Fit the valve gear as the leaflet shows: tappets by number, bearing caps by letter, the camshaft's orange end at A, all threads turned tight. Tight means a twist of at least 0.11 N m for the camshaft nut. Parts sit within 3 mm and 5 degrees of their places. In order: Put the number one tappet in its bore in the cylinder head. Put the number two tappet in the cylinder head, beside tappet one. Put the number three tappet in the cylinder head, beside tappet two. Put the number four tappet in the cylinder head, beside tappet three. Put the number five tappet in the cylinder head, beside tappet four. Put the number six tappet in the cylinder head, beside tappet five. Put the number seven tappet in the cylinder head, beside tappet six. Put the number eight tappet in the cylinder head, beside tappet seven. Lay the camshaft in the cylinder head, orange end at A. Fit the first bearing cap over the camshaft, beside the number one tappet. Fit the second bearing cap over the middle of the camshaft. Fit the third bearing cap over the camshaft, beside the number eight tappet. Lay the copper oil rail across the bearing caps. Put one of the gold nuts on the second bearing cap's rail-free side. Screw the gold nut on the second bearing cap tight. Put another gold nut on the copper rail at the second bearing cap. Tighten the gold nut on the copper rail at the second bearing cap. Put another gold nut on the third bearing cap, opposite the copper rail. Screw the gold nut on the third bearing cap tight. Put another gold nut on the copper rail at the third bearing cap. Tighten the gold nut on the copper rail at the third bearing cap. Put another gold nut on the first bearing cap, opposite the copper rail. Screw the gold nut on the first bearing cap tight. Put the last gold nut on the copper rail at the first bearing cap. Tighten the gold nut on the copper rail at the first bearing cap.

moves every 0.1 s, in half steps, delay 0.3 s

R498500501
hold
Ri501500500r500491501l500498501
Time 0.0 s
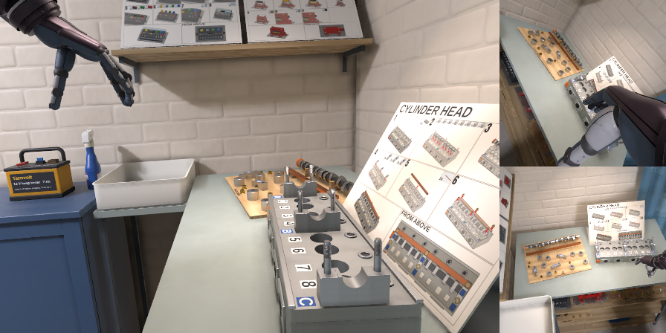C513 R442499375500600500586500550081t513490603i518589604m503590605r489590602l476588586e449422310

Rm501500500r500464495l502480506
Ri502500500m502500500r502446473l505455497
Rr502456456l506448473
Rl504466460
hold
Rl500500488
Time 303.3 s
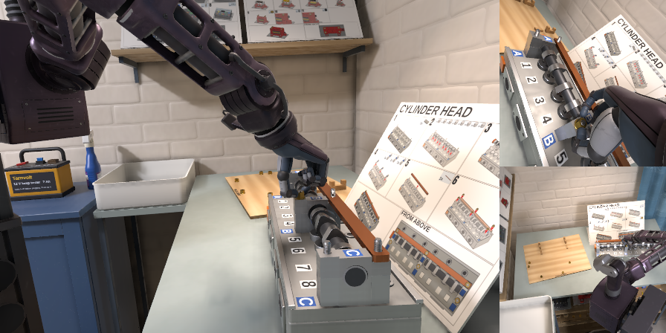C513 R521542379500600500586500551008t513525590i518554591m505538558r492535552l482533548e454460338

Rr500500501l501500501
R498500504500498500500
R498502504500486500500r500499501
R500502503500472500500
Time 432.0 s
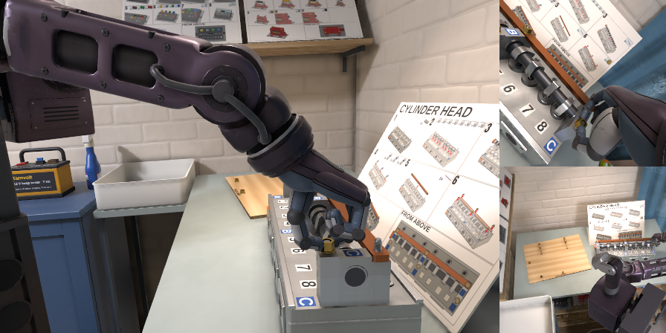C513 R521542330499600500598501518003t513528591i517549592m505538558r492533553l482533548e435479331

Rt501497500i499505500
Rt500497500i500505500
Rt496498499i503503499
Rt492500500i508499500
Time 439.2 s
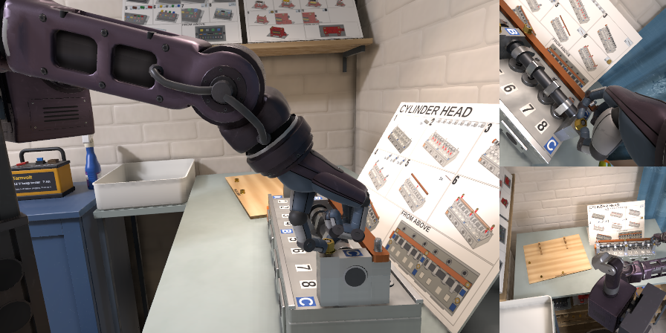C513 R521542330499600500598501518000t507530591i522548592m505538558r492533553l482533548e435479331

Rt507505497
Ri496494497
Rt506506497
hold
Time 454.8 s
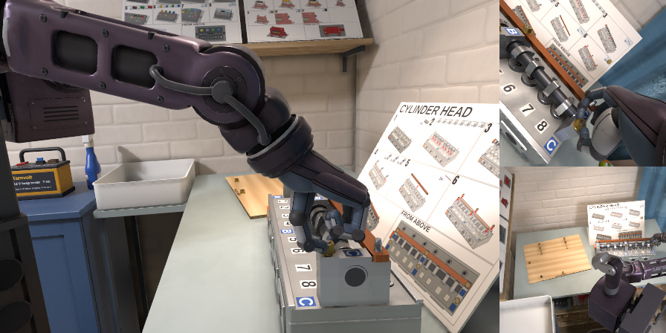C513 R521542330499600500598501518001t507529591i522547592m505538558r492533553l482533548e435479331

Ri496494496
Rt506506497
hold
Rt502499500i499500500
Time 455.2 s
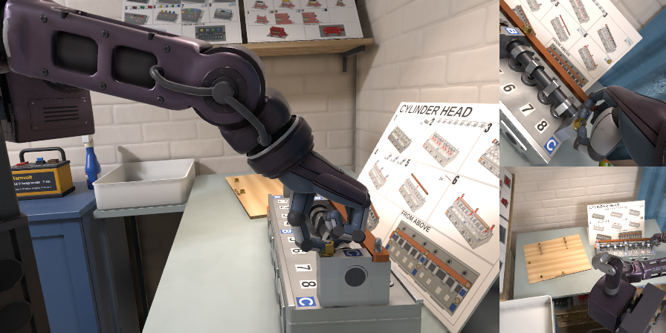C513 R521542330499600500598501518003t512528591i518549592m505538558r492533553l482533548e435479331

Rt501498500i499503500
Rt501496500i499505500
Rt499497499i501504499
R500500503t495498500i504501500
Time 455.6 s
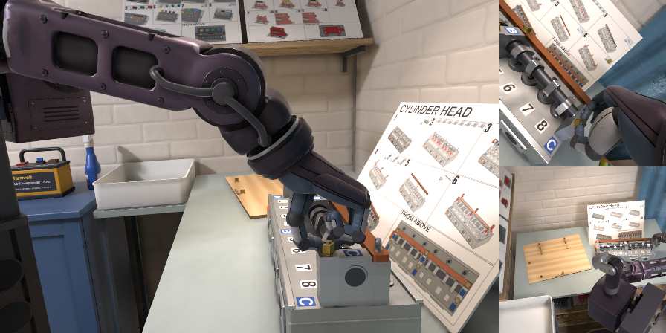C513 R521542330499600500598501518004t515527591i515550592m505538558r492533553l482533548e435479331

Rt491501500i508498500
Rt490502500i509496500
Rt493503500i505496500
Rt499505500i500494499
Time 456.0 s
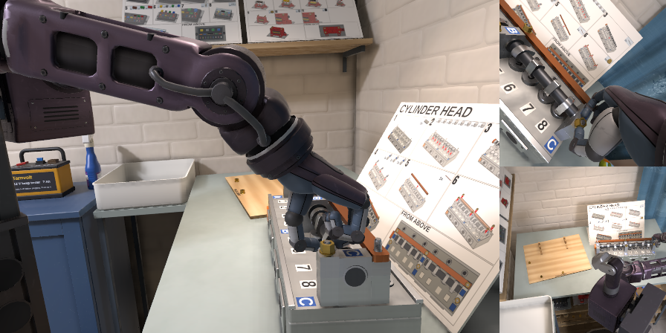C513 R521542330499600500598501518009t513524590i517554592m505538558r492533553l482533548e435479331

Rt504508499i496492498
Rt506508498i496492497
Rt506505498
Ri497495497
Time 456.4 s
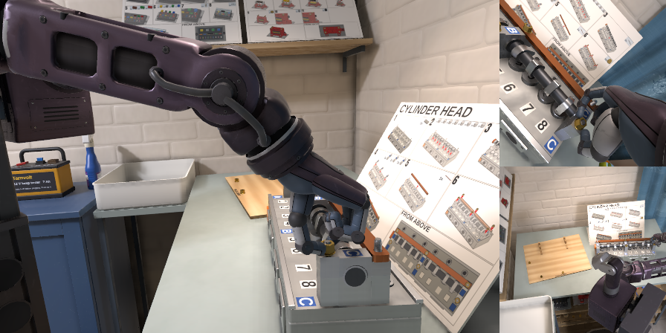C513 R521542330499600500598501518002t506528590i523548592m505538558r492533553l482533548e435479331

Rt506504498i496495497
Rt506504498i495495497
Rt506505497
Rt506505497i496495497
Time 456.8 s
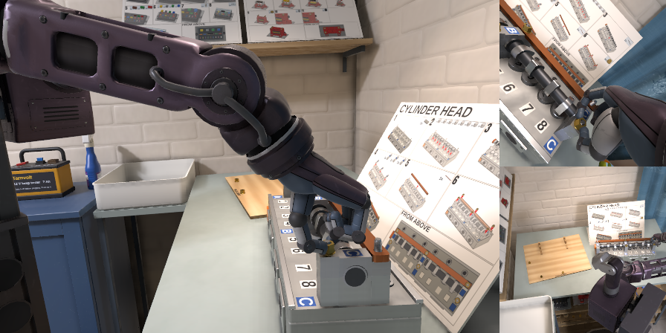C513 R521542330499600500598501518000t508529591i523547592m505538558r492533553l482533548e435479331

Rt506506497
hold
Rt504506497
Rt501498499i498501499
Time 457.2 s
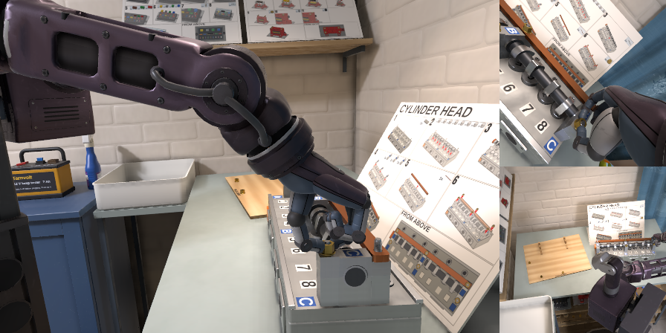C513 R521542330499600500598501518003t513528591i517549593m505538558r492533553l482533548e435479331

Rt501497499i498504499
Rt500496500
Rt497498500i503503500
Rt493499500i507500500
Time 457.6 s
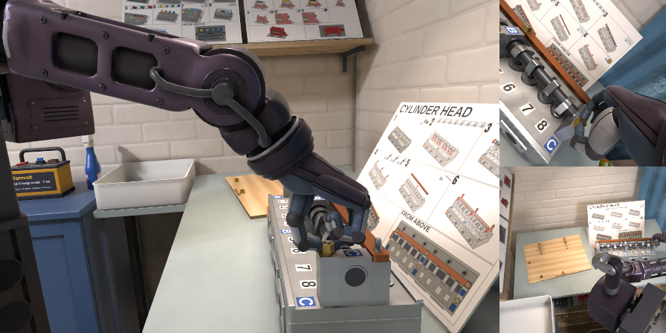C513 R521542330499600500598501518004t515527590i515550592m505538558r492533553l482533548e435479331

Rt490501500i509498500
Rt492503500i507496500
Rt496504500i502495499
Rt502507499i498493498
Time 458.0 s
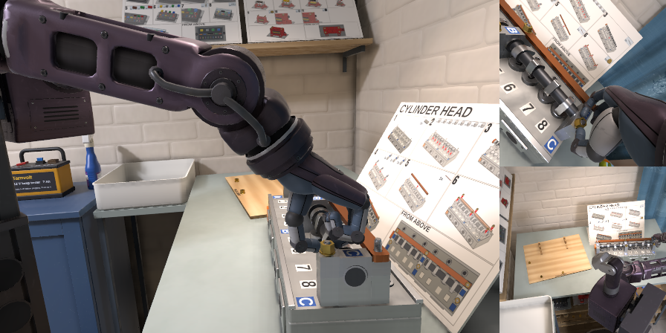C513 R521542330499600500598501518008t511525590i520553592m505538558r492533553l482533548e435479331

Rt505508498i495492497
Rt506506499
hold
R500500503t506505498
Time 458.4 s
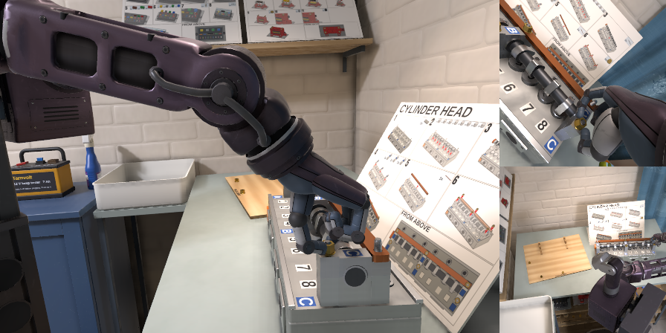C513 R521542330499600500598501518000t506530590i523547591m505538558r492533553l482533548e435479331

Rt506504498i496494497
Rt507505497
Ri496494497
Rt506506497
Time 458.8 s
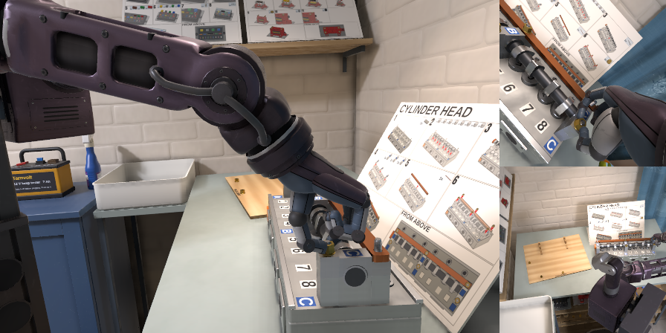C513 R521542330499600500598501518001t508529591i522548592m505538558r492533553l482533548e435479331

Rt505506497i498494497
hold
Rt502499499i499500499
Rt501497499i499503499
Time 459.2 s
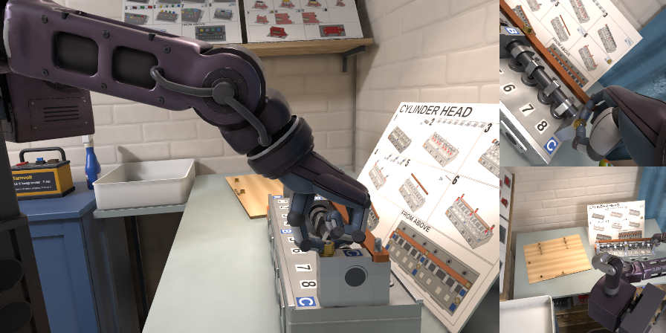C513 R521542330499600500598501518003t513528591i517549593m505538558r492533553l482533548e435479331

Rt501496499i499505499
Rt499498500i501504500
Rt494499500i505501500
Rt491501500i509498500
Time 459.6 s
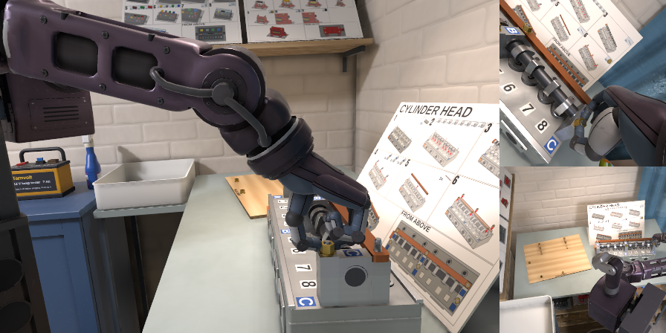C513 R521542330499600500598501518006t516526590i515551592m505538558r492533553l482533548e435479331

Rt490502500i509496500
Rt494503500i504495499
Rt500506500i499494499
Rt505508499i496492498
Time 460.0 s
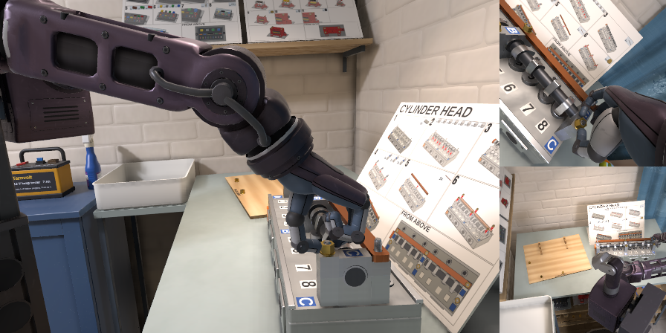C513 R521542330499600500598501518008t509525590i522553592m505538558r492533553l482533548e435479331

Rt506508498i496492498
Rt505505499i496495498
Rt506504498
hold
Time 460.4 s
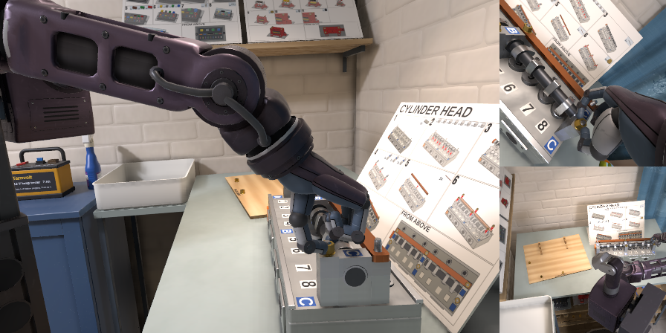C513 R521542330499600500598501518000t507530590i523547591m505538558r492533553l482533548e435479331

Rt507505497i497495496
Rt507505497i496495496
Rt507505497
Rt507506497i497494497
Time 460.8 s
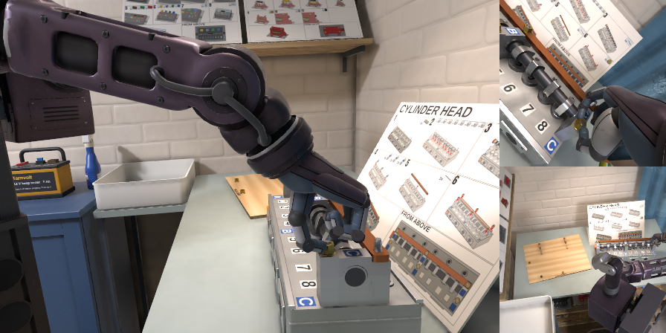C513 R521542330499600500598501518001t508529591i521548592m505538558r492533553l482533548e435479331

R498500501500500500500
hold
Rt504499499i499502499
Rt503497500i498504499
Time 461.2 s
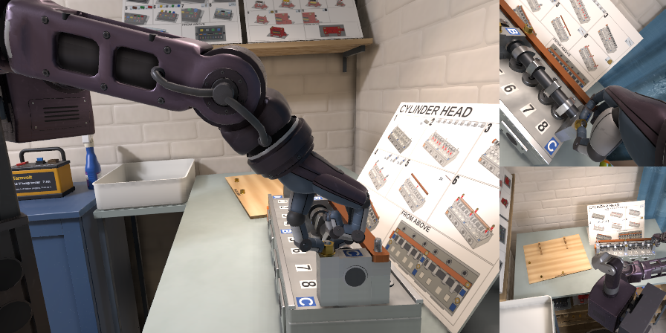C513 R521542330499600500598501519004t512527591i517549592m505538558r492533553l482533548e435479331

R500500500t501497500i499504499
Rt496498500i503502500
Rt492500500i507499500
Rt490501500i509497500
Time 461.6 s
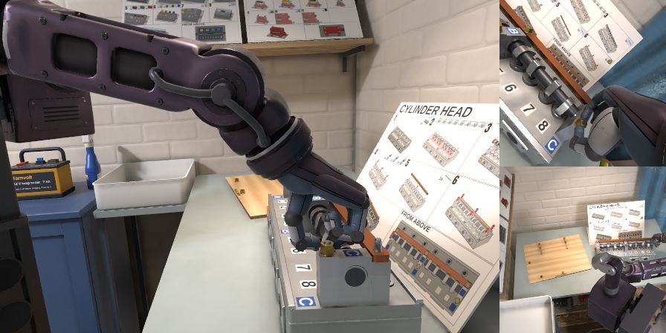C513 R521542330499600500598501519007t516526590i515552592m505538558r492533553l482533548e435480331

Rt492503500i506496500
Rt498505500i502495499
Rt503507499i497493498
Rt506508498i496492497
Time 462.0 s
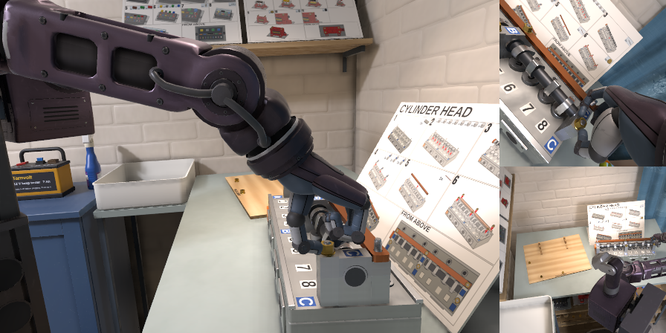C513 R521542330499600500598501518007t507525590i523552592m505538558r492533553l482533548e435480331

Rt506505499i496494498
hold
Rt505504498
Ri497495497
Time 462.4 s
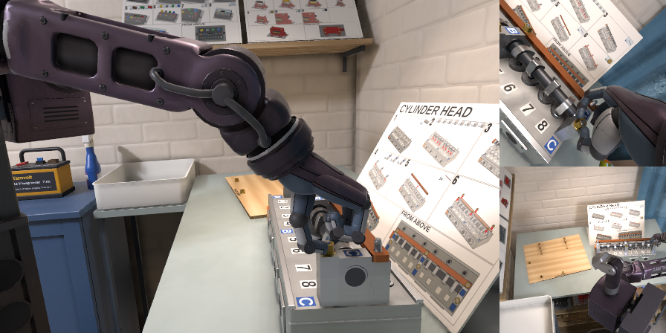C513 R521542330499600500598501518000t508530590i522547591m505538558r492533553l482533548e435480331

Rt505504497i496495497
Rt506505497
Ri497495497
Rt507506497
hold
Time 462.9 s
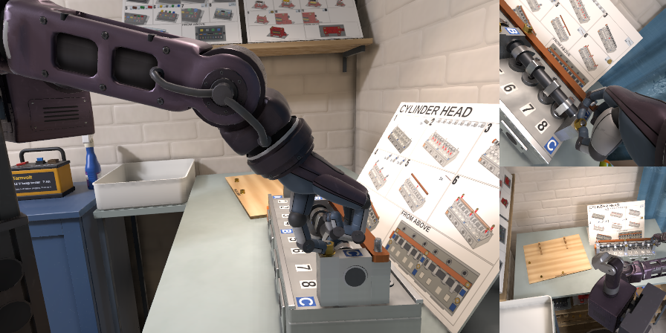C513 R521542330499600500598501519001t509529590i520548592m505538558r492533553l482533548e435480331

Rt504498500i499501499
Rt502497499i499504499
hold
Rt498498500i502503500
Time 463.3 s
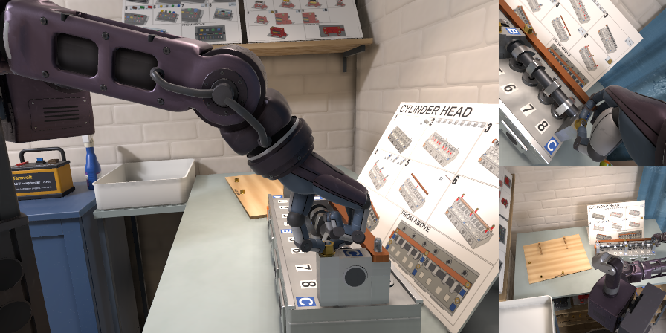C513 R521542330499600500598501519003t512528590i517550593m505538558r492533553l482533548e435480331

Rt495499500i505500500
Rt492501500i507498500
Rt492502500i506497500
Rt497504500i503495499
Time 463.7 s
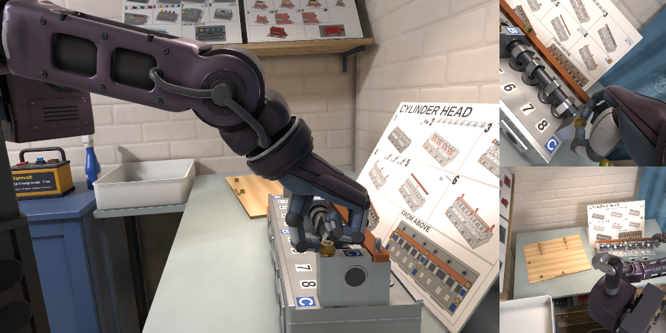C513 R521542330499600500598501518008t513525590i517553592m505538558r492533553l482533548e435480331

Rt502506500i498493499
Rt506508499i496492498
Rt506506499i495493498
hold
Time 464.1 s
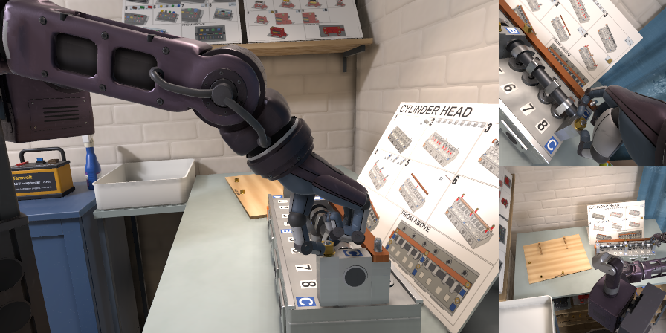C513 R521542330499600500598501518005t505527590i524550592m505538558r492533553l482533548e435480331

Ri497495497
Rt505504498
Ri498495497
hold
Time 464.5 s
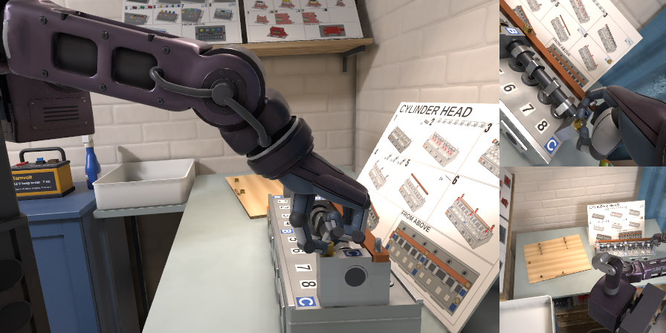C513 R521542330499600500598501518000t508530591i521547592m505538558r492533553l482533548e435480331

Ri497495497
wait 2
Rt501499499i500500499
Rt500497499i501502499
Rt499497499i502504499
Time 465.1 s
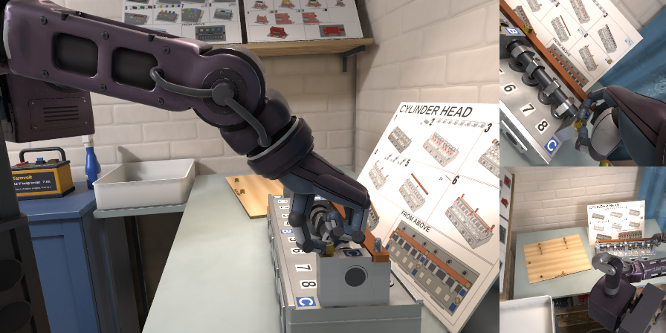C513 R521542330499600500598501519001t509529591i520548592m505538558r492533553l482533548e435480331

Rt498498500i502503500
Rt497499500i503501500
Rt496500500i503499500
Ri503499500
Rt498502500i501498500
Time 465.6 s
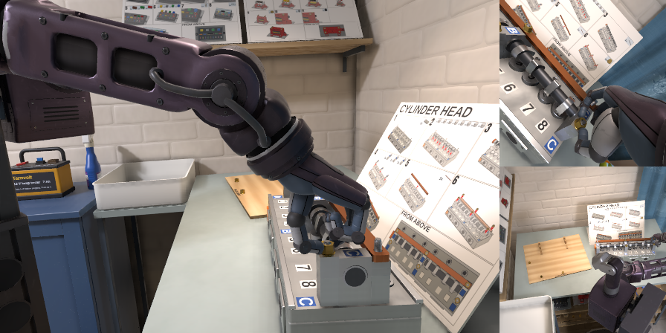C513 R521542330499600500598501518006t508526590i521551592m505538558r492533553l482533548e435480331

Rt502504500i499496499
Rt505507499i496493498
Rt506508498i495492497
Rt505505499i496494498
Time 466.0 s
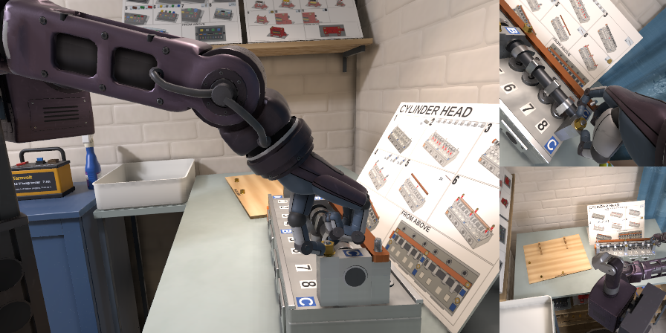C513 R521542330499600500598501518005t505526590i525550592m505538558r492533553l482533548e435480331

hold
hold
hold
hold
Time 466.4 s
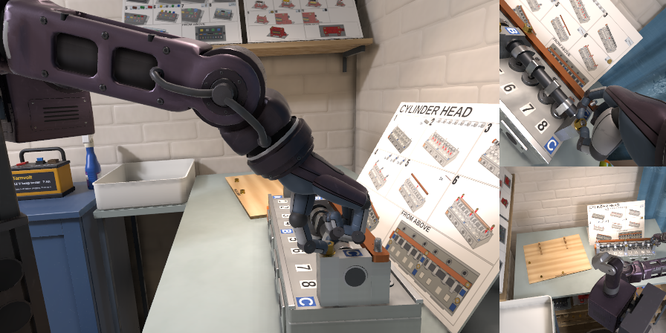C513 R521542330499600500598501518000t508530590i522547592m505538558r492533553l482533548e435480331

Ri497495497
hold
Rt504504498
hold
Rt502504498i499496498
Rt499500499i501500499
Rt497497500i504503500
Ri503504500
Rt501497500i499504500
Rt506497500i495504500
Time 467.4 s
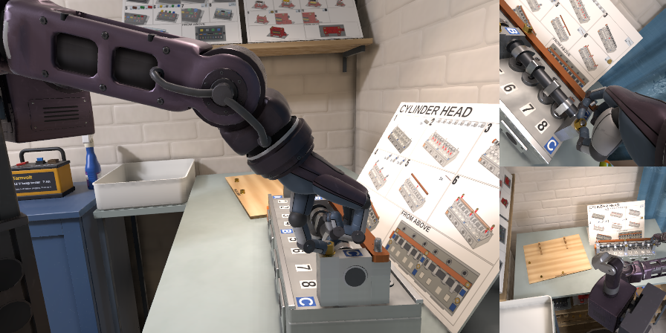C513 R521542330499600500598501519001t507529590i522548592m505538558r492533553l482533548e435480331

Rt508497500i492503500
Rt499500500i501500500
Rt500499500i499501500m500499502
Rt502499500i497502500m500499504r500500502l500500501
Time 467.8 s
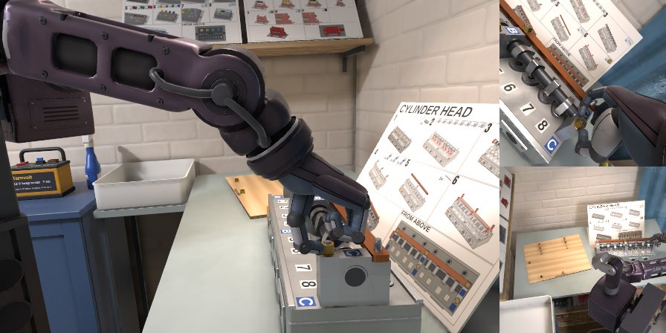C513 R521542330499600500598501518007t510526590i520553592m505538558r492533553l482533548e435480331

Rt505498500
Rl500500501
Ri498501499m500500501l500500502
R500500503500494500500
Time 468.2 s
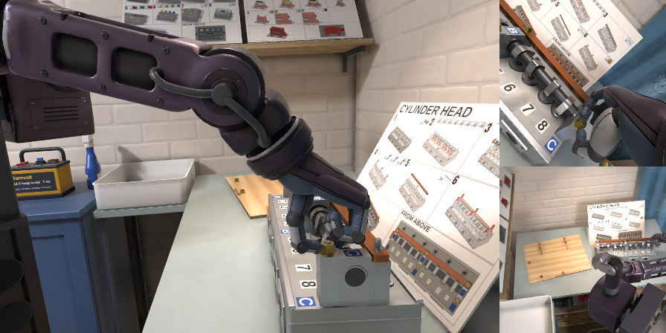C513 R521542330499600500598501518009t512524590i517555592m505537561r492533554l482533548e435480331

R498500504500482500500i499500500
R499500506500472500500
R501500504499468498500
R501500504499466498500
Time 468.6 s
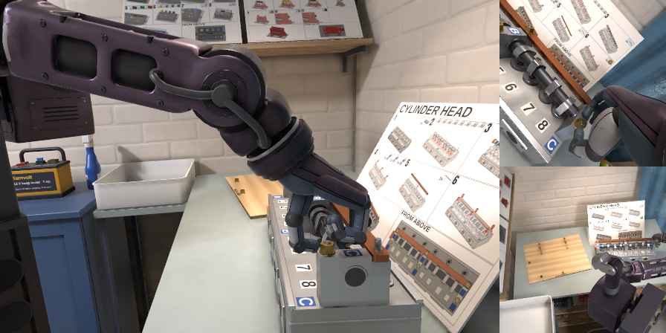C513 R521542330499600500598501522010t515523590i514556591m505537562r492533555l482533550e435480331

R500500503500466500500
R500500503500466500500
R500500503500466500500
R499500506500472500500
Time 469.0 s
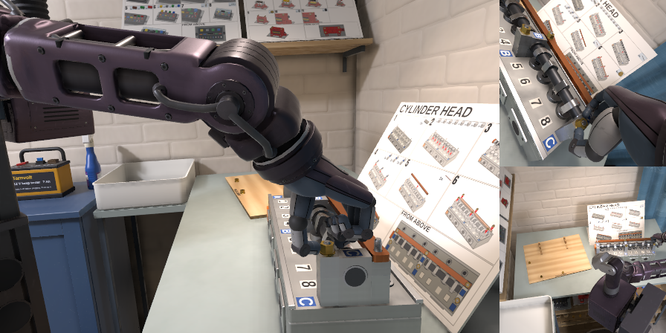C513 R521543330500600500590500543010t515523590i514556592m505537562r492533555l482533550e437486332

R499498506500486500500
R500498503500496500500
hold
hold
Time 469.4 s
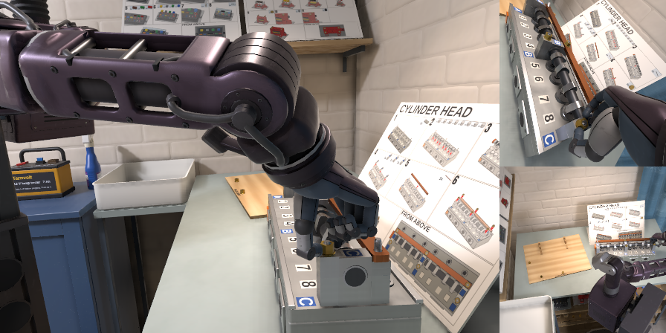C513 R521543331500600500579500562010t515523590i514556592m505537562r492533555l482533550e441490333

Rt500503500i501496500
Rt500505500i501495500
Ri501495500
Ri500495500
Rt500497500i500495500
